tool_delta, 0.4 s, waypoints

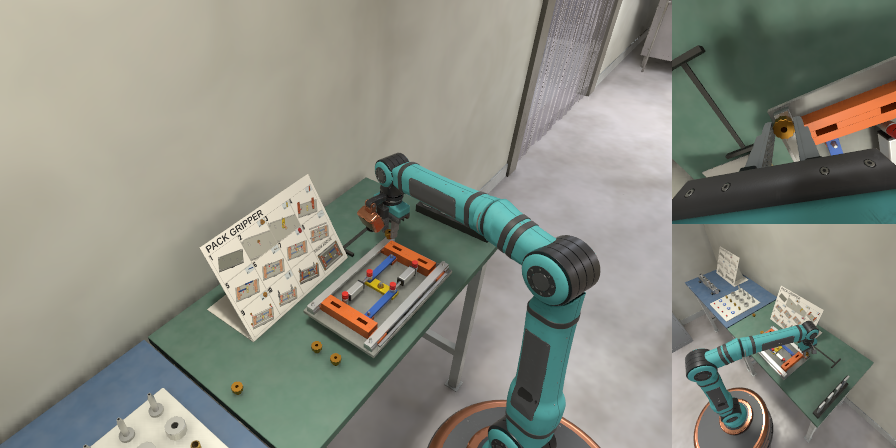R 145 1023 1214, 0 100 0, 64 0 -77, 27. Base. Camera 1130, -1 63 77, 100 2 0

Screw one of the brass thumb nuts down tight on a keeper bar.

R500500500500500618494 B500500500
